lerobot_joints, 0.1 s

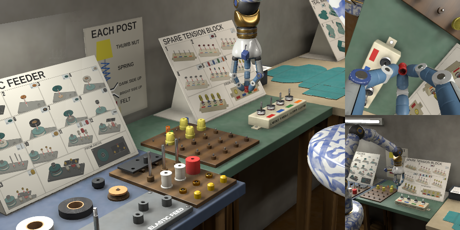R joints 3 35 -34 98 23 55 -32, 483 -223 130, 0 0 -100, 97 -24 0, 6, tips 0 -14 146, 11 8 146, -4 3 145. Torso joints 520. Base. Camera -34 1266 582, 44 -84 -32, -89 -45 -4
{"j1.pos": 3.2, "j2.pos": 34.5, "j3.pos": -33.6, "j4.pos": 97.6, "j5.pos": 22.6, "j6.pos": 54.9, "j7.pos": -31.7, "grip.pos": 4, "thumb_x.pos": 0.0, "thumb_y.pos": -14.2, "thumb_z.pos": 146.0, "index_x.pos": 10.9, "index_y.pos": 7.9, "index_z.pos": 146.2, "middle_x.pos": -4.4, "middle_y.pos": 2.6, "middle_z.pos": 145.2, "t1.pos": 520.4, "forward.pos": 0.0, "left.pos": 0.0, "turn_left.pos": 0.0}

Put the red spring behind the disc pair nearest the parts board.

{"j1.pos": 5.3, "j2.pos": 34.1, "j3.pos": -35.9, "j4.pos": 99.6, "j5.pos": 23.4, "j6.pos": 54.3, "j7.pos": -35.8, "grip.pos": 0, "thumb_x.pos": 0.0, "thumb_y.pos": -10.6, "thumb_z.pos": 144.4, "index_x.pos": 6.5, "index_y.pos": 3.6, "index_z.pos": 143.5, "middle_x.pos": -2.5, "middle_y.pos": 1.7, "middle_z.pos": 144.4, "t1.pos": 520.6, "forward.pos": 0.2, "left.pos": -0.1, "turn_left.pos": 0.0}
